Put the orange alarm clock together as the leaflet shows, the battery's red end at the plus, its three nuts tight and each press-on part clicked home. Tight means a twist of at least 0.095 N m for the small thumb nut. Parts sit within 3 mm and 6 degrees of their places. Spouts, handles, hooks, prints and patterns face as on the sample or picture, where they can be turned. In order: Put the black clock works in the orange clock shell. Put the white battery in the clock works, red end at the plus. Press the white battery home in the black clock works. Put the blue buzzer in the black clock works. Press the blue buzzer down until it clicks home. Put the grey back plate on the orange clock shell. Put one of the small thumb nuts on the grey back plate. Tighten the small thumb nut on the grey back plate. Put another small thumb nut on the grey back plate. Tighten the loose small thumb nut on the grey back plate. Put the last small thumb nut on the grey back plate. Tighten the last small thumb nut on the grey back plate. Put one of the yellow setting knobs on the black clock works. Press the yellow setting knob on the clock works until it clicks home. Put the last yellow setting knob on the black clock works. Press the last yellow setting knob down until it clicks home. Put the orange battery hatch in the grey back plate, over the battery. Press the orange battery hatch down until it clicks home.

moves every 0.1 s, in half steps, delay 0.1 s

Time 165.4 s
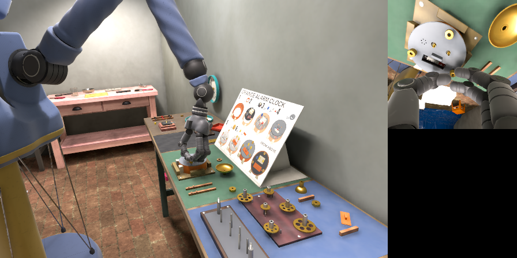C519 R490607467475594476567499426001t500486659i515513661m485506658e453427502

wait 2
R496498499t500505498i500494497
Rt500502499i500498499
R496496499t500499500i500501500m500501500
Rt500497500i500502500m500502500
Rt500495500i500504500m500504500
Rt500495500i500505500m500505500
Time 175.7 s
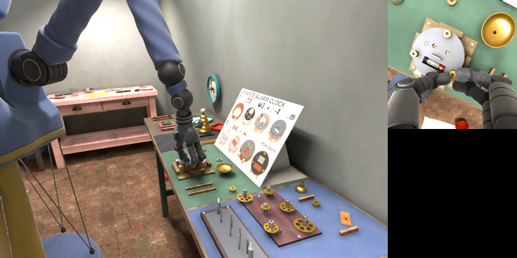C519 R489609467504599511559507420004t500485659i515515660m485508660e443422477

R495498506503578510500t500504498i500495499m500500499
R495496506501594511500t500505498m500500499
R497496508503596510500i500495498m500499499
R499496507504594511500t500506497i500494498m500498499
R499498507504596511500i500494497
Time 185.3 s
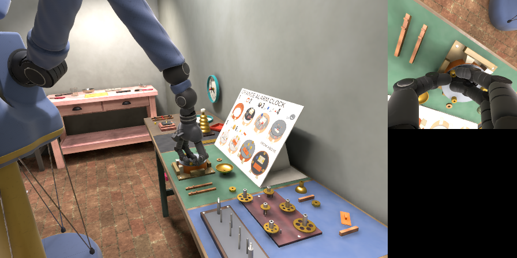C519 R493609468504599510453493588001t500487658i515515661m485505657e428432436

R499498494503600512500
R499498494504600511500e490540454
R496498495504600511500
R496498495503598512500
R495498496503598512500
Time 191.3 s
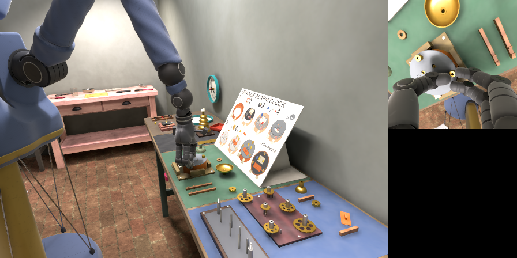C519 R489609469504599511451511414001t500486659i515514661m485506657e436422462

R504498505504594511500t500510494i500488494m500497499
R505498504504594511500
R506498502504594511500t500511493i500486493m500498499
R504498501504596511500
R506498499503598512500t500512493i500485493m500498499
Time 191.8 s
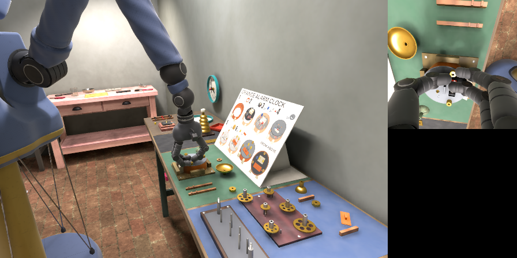C519 R491609470504599511401505487000t500487659i515514661m485503656e432426451

R506500499503598512500
R504500498503598510500t500512492i500483491m500497499
R502500497503600510500
R502500497503598512500t500513492i500482490m500497499e494536452
R501500496503598512500
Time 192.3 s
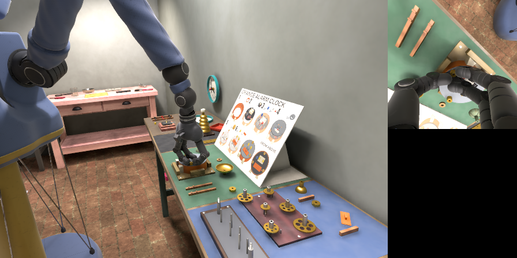C519 R492609469504599510432495573000t500488659i515515662m485501656e429431438

R501500496504600511500t500514492i500480489m500497498
R499500494504596511500
R500500497502566507500
hold
R499500504500504500500i500479487
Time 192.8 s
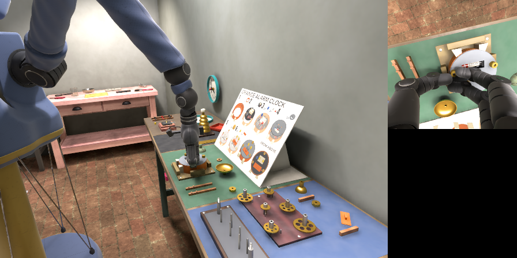C519 R493609467503599511503489599000t500488659i515515663m485501656e425436430

hold
R499498502
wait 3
Rt500512493i500480489
R499498502500498500500t500506497i500490495m500498499
R500500503498494499500t500499500i500500501m500501500
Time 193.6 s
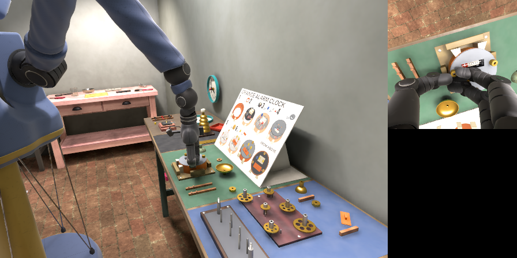C519 R493609467503599511503489599000t500488659i515515663m485501656e425436430

R499500504498494499500t500498500i500502500m500502500
R499500504500494500500t500497500i500503500m500503500
R499500502501494498500t500496500i500505500m500504500
R499494502500496497500t500495500i500505499m500511502
R498478506i500502498m500511503
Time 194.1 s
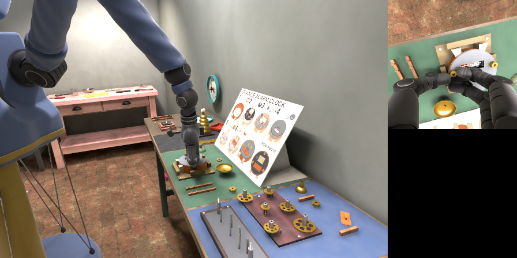C519 R493609468503599511497489599005t500484659i515519663m485504656e425436431

R498464516500498500500i500498498m500510503
R495468542500496500500i500497498m500506502
R495482572497496500500
R495494595m500502501
R495500610498498499500
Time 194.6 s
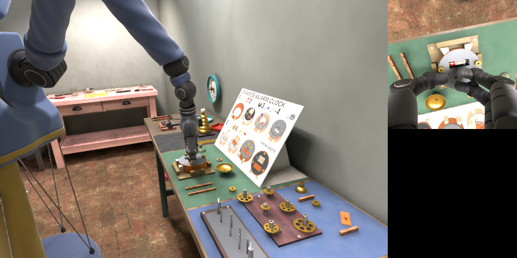C519 R492604479503599510494491599013t500481659i515518660m485516659e427433435

R493504616497496498500i500499500
R493504616497496498500
R492504618498496499500
R492504618498494499500
R492504618498494499500
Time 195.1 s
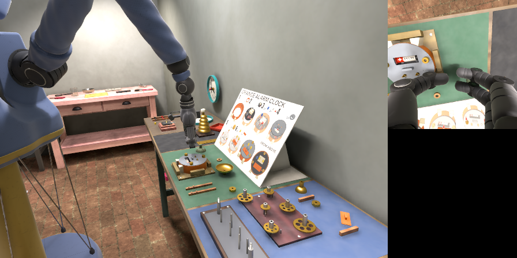C519 R491605511504600507491493599013t500481659i515517660m485516660e442439447

R494504619498496499500
R492506618498496499500
R492506618498496499500
R493504614498496499500
R492504615498494499500
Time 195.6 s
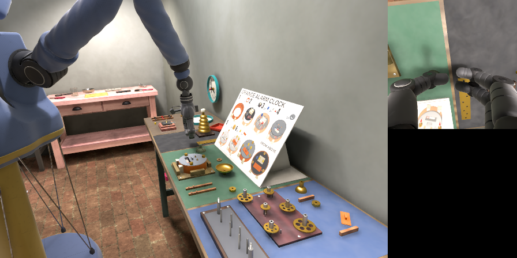C519 R489608548505600504486496599013t500481659i515517660m485516660e459454461

R492504618497494498500
R493504614498496496500
R491504599
R493504588498498499500
R492504575498496499500
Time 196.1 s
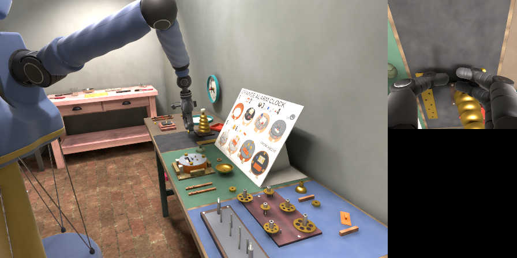C519 R488610577506600502482499598013t500481659i515517660m485517660e474480476

R497506553
R496504538500498497500
R493504535e517596521
R494506534498498499500e515616519
R502506517498500499500e508560516
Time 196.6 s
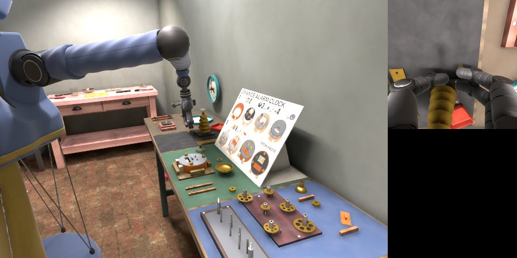C519 R487612589507600502480499598013t500481659i515517660m485517660e480505483

R505504504e502480514
R498502503e498424522
R493502509500498500500e498422529
R493506509e499454524
R497506508e500484513
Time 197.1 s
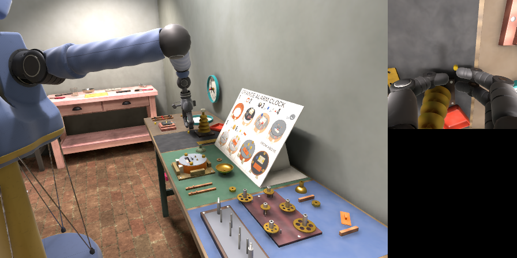C519 R487614591507600501480501598013t500481659i515517660m485517660e480492489

R499506504e500492510
R499502502
hold
hold
hold
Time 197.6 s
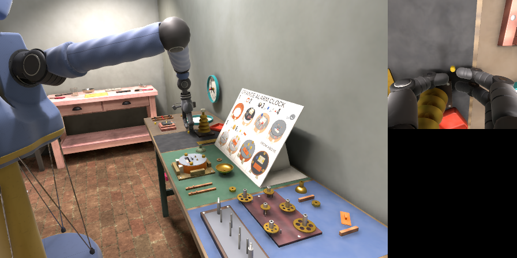C519 R487616592507600501480500598013t500481659i515517660m485517660e480490491

hold
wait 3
R497494498
hold
hold
R497508498
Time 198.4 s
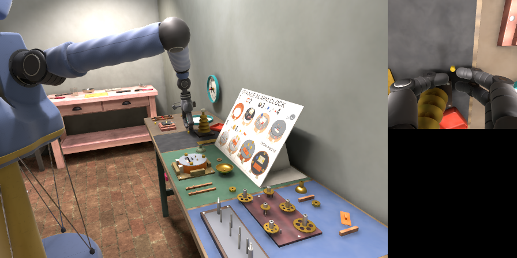C519 R487615592507600501480500598013t500481659i515517660m485517660e480490490

R497520498501498498500
R497520498
R498514499
R497506500
hold
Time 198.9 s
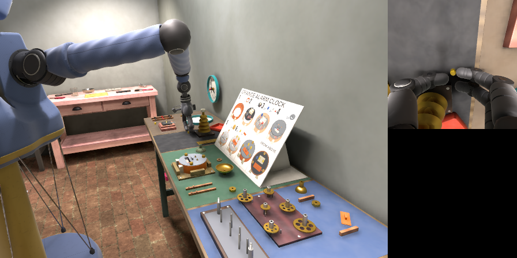C519 R487620592507600501479500598013t500481659i515517660m485517660e480492491

hold
hold
R498498499500498500500t500505500i500495500m500496500
R498498499500494500500m500495500
Rt500505500i500495500m500495500
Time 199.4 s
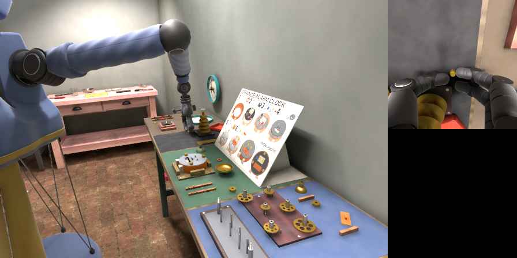C519 R487621592507600502477500597007t500485659i515514660m485514660e480492491

Rt500504500i500494500m500495500
Rt500499500i500499500m500495500
Rt500500499m500498500
Rt500502498i500497498m500500499
Rt500505497i500496497m500499498
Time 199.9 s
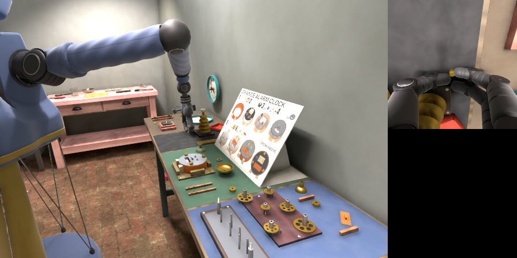C519 R487620592507600502476500597003t500485659i515512661m485509660e480492491

Rt500506496i500494497m500498498
hold
R497494498t500506497m500498499
R496478495i500493496
R495464491e495474491
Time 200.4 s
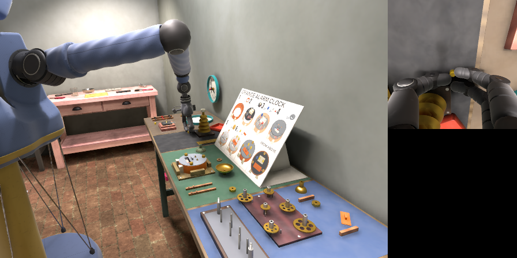C519 R487619592507600502476500597001t500487658i515513661m485507658e480492490

R492466481i500492496m500499500e491454493
R489472471498498499500e488450486
R490478464e485448483
R491480463500498500500e480434487
R489482449e473422482
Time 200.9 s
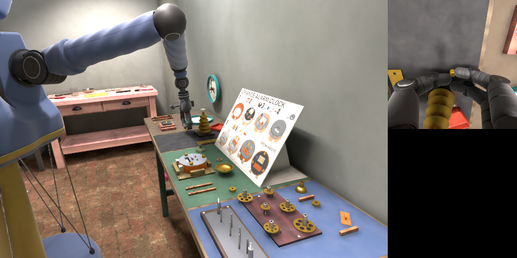C519 R485612583508600502475500597000t500487659i515513661m485506658e475475487

R487482432500498500500e468422470
R487480422500496500500e465430460
R485482405499494502500e458428450
R488482392499494502500e450426444
R491482384500494500500e443426443
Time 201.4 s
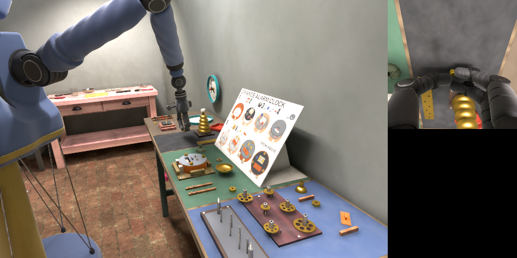C519 R482608557507600502470500596000t500487659i515513661m485506658e463453475

R498482385500494500500e443432446
R510482386499494502500e445442450
R521482388499494502500e449452455
R527484387500492500500e450460456
R529484388500492500500e454466462
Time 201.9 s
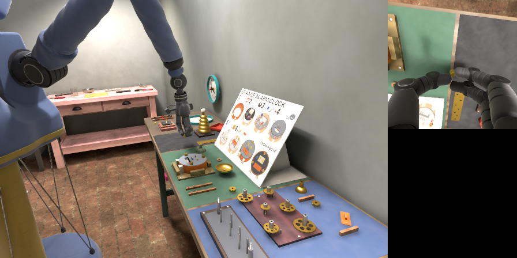C519 R486604529507600503465500594000t500487659i515513661m485506658e447435460

R529484391500494500500
R529484391498494499500
R526486391497494500500i500491495
R526488394500494500500
R522494406500494500500
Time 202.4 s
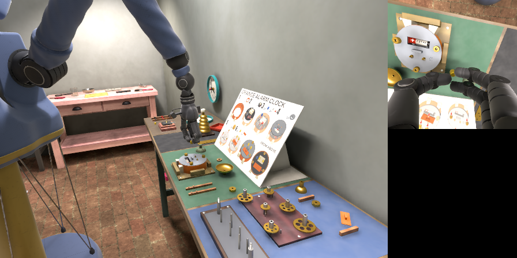C519 R495600496506600504458499591000t500487659i515513661m485506658e434428450

R519500423498496499500
R512510449498498499500
R506516472498498499500
R503510490
hold
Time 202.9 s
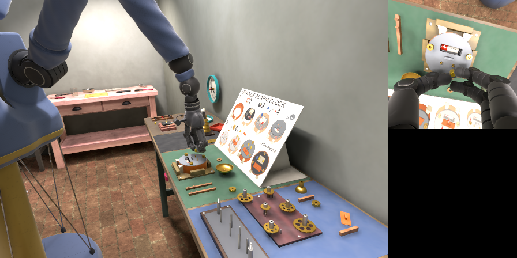C519 R498603485507600503456500590000t500487659i515513661m485506658e433429448

hold
hold
hold
hold
R499500502
R498500503
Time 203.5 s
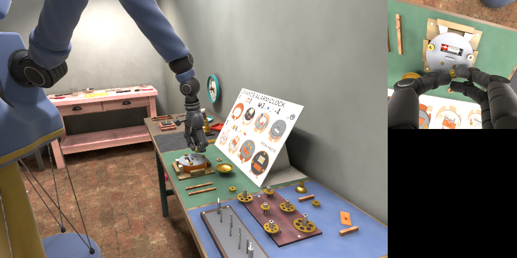C519 R498603486507600503456500590000t500487659i515513661m485506658e433429448

hold
Rt500504498i500491494
hold
hold
R492500497510500497500
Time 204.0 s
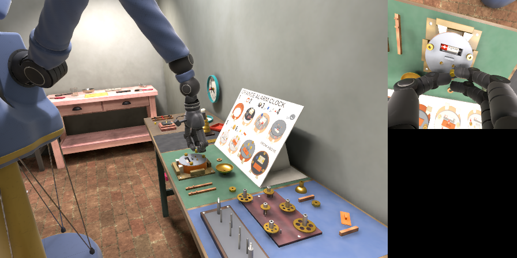C519 R498604486507600504456499590001t500486659i515512660m485506658e433429448

R489504494519500495500
R491508493518500493500
R492510494514500495500
R496512499
R499508502
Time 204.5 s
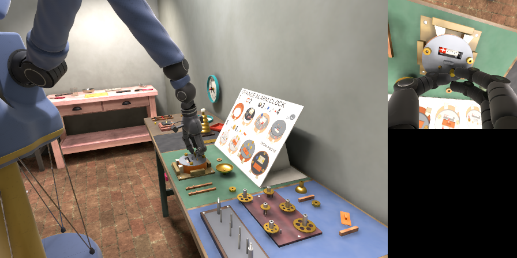C519 R496607485511598516456490589001t500486659i515512660m485506658e429432438

R498504503
hold
hold
R498496499501500498500
hold
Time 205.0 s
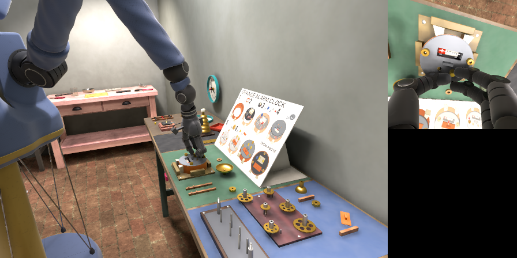C519 R496607485511598517456490589001t500486659i515512660m485506658e429433437

hold
Rt500504498i500494497
Rt500501499i500498499
R499496502t500499500i500501500m500501500
Rt500497500i500502500m500502500
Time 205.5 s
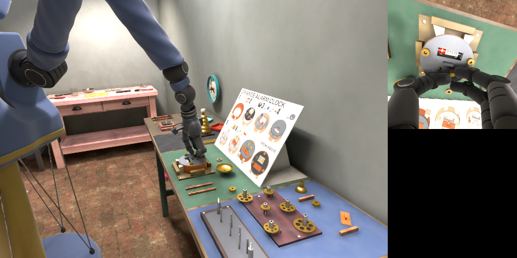C519 R496607485511598517456490589001t500486659i515512660m485506658e429433437

Rt500496500i500504500m500504500
Rt500496500i500504500m500508501
Rm500508502
hold
Rt500500499
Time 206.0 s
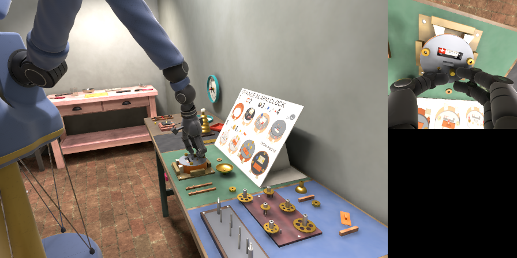C519 R496607485511598517456490589011t500482659i515517660m485514659e429433437

Rm500502501
hold
R497492500
R497486500499500502500
R492486507494500508500
R489490514489500514500
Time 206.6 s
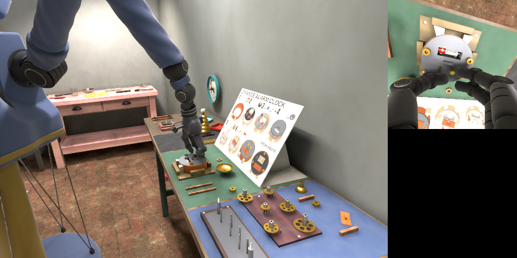C519 R495605486507599514457491590012t500482658i515517660m485516660e429431439

R487498517487498517500
R487502517487498517500
R490500510491500511500
hold
hold
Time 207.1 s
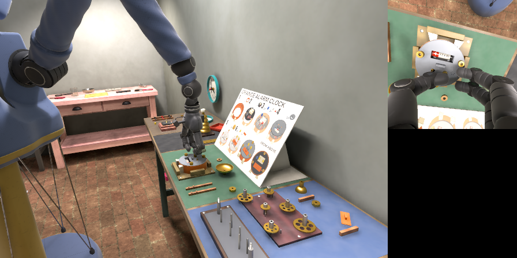C519 R493606488497600506457493590012t500482658i515517660m485516660e435431448

hold
R500498500
R500502500
R499506502
R499508502
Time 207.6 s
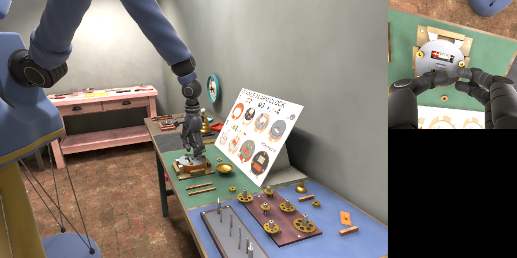C519 R493606488497600506457493590012t500482658i515517660m485516660e436431448

R497508500
R497510500
R496514502t500499503
R496516502t500498504
R495518504t500497505
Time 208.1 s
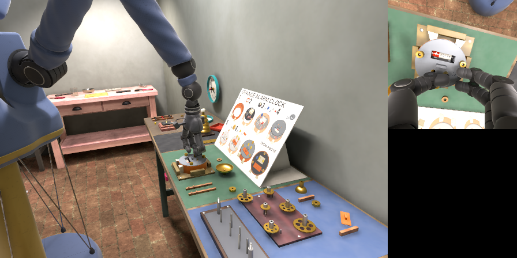C519 R494608487498600505457494590009t500485655i515517660m485516660e437432448

R495520504t500496506
R494524505t500494507
R495528506t500493508
R494530508t500492510
R499498502500500500500t500491511
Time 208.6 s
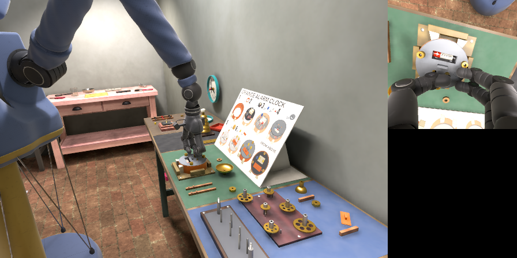C519 R494608487498600505457495590008t500486653i515517660m485516660e438433448

R499498502t500489513
Rt500489510
hold
Rt500490508
Rt500490508
R497510500t500489508
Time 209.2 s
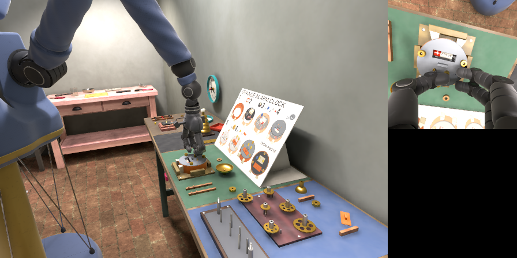C519 R494607487499600504457496590010t500484659i515517660m485516660e437432449

R496498505502498501500
R493482512502494501500t500489507
R483478532502488501500
R470478558500484500500t500496501
R459482582501480498500t500506495
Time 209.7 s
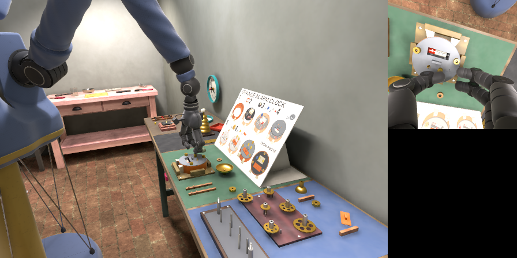C519 R491603495498600504450495586021t500473666i515517660m485516660e435429451

R451488599501476498500t500508494
R447494601500476500500t500508494
R448496604500476500500
R446496605500474500500
R446494605501472498500
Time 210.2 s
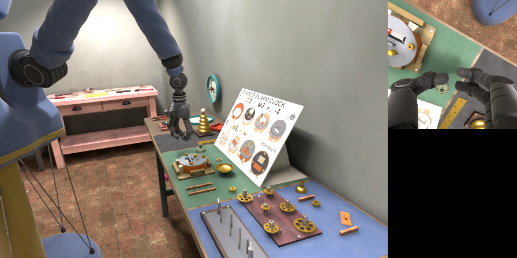C519 R477602523498600503431496572012t500482659i515517660m485516660e442429460

R446492605501472498500
R446490605500472500500
R448488604500472500500e542524553
R449488605501470498500e543526559
R448486604501470498500e543530559
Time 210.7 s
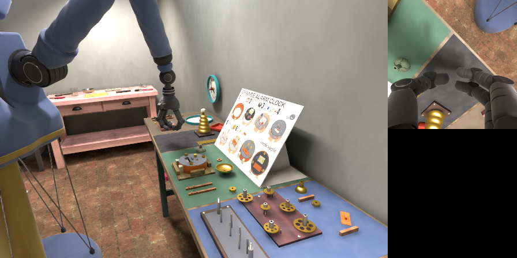C519 R463599553499600502413498550012t500482659i515517660m485516660e452434474

R448486604500470500500e542532563
R450486600500470500500e539530568
R454488596500472500500e534528570
R459490589502474501500e537540559
R464496579502478501500e534540557
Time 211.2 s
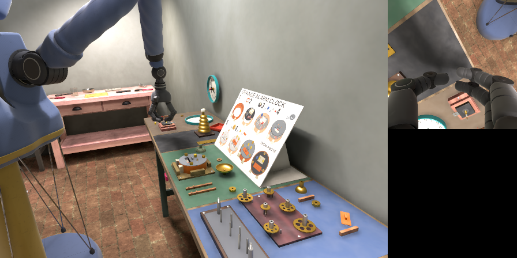C519 R450597580498600501403498524012t500482659i515517660m485516660e462442494

R468498574503480500500
R468500574501480498500
R470502571501480498500
R470506571500480500500e510516576
R471508574502480501500
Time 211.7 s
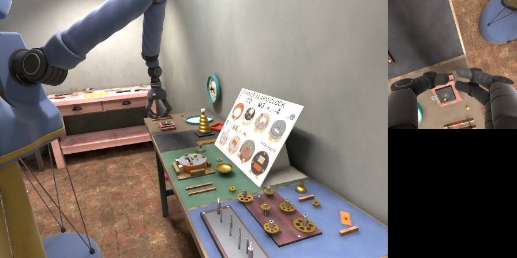C519 R441598601499600500400499505012t500482659i515517660m485516660e465444517

R473512578503480500500
R472514582503480500500
R469518590500478500500
R468524597500476500500
R467530601503476500500
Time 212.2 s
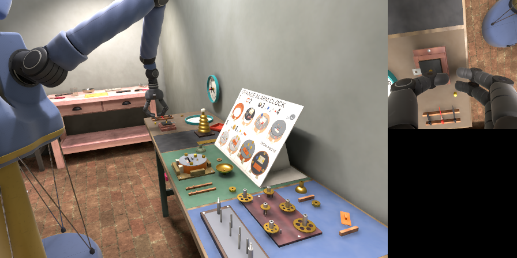C519 R433604625499600499401499484012t500482659i515517660m485516660e460444549

R468532600503476500500
R472534585503478500500e488542587
R477534568502480501500e502554562
R488532541502486501500e501542544
R493528522503490500500e498526532
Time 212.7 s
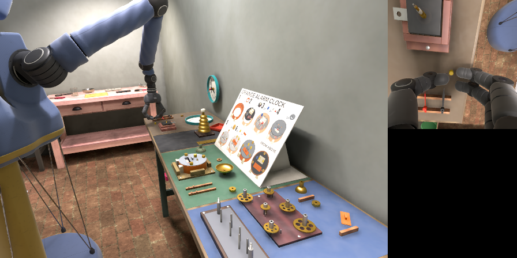C519 R427615647499600498406498465012t500482659i515517660m485516660e455452572

R495514509e501516516
R497502500e505510504
hold
hold
hold
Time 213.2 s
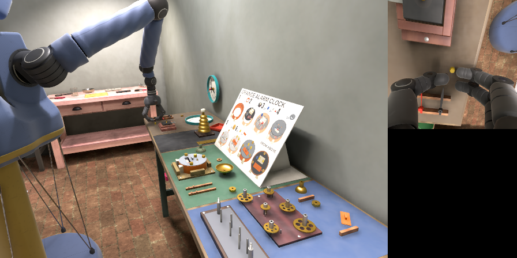C519 R426617648499600499407499463012t500482659i515517660m485516660e455453574

hold
R500496497
R498496496
R498496496
hold
hold
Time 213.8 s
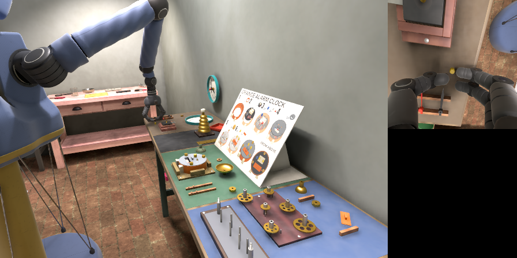C519 R427617648499600500407499463012t500482659i515517660m485516660e455453573

R497504500501500498500
R497512500
R498514499500498497500
R498510499
hold
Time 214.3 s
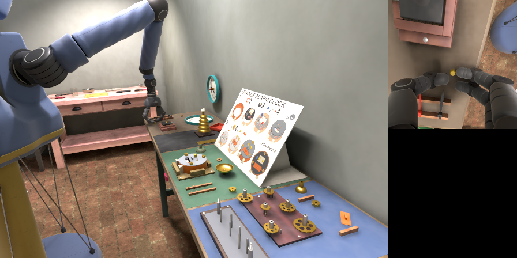C519 R427621648500600499407500462012t500482659i515517660m485516660e455455576

hold
hold
hold
R497500500500498500500t500503500i500495500m500496500
R497500500500496500500t500504500m500495500
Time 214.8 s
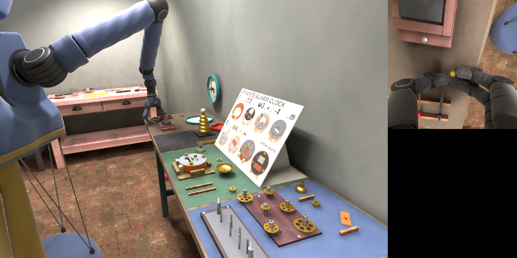C519 R427621648500600500408500462011t500482659i515516660m485516660e455455576

R498498499500496500500t500504500i500494500m500495500
Rt500504500i500494500m500495500
Rt500501500i500498500m500495500
R498498499t500500499i500498499m500500499
Rt500503497i500496497m500499498
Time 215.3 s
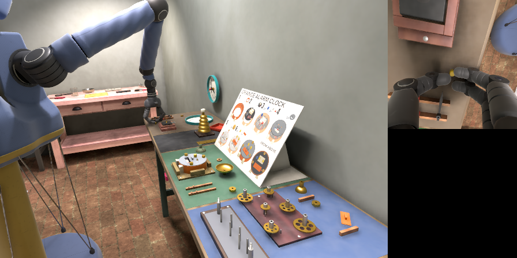C519 R427621648500600500408500460002t500485659i515512661m485509660e455455576

Rt500505496i500495496m500498498
Rt500506496
Rt500506497i500494497m500497499
R497494500i500493497
R497478498
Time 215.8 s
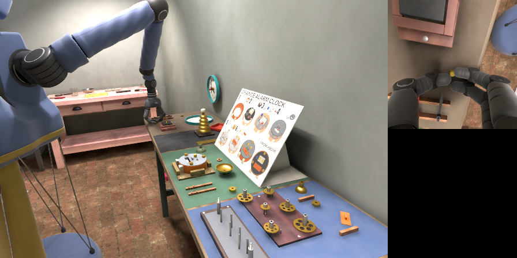C519 R427621648500600500408500460001t500486658i515512661m485506658e455455576

R499460494500502500500t500506497i500492496m500499500
R504448478500514500500
R512442459500528500500
R522444436500538500500
R531450418500544500500
